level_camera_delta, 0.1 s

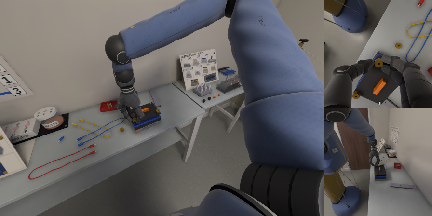R -152 471 446, 0 100 0, -85 0 53, 21, tips 0 -23 176, 15 19 177, -15 21 178. Base. Camera 594, 0 66 75, 100 0 0

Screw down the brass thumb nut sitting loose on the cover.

R500500501500455500501t500499500i500502500m500501500 B500500500
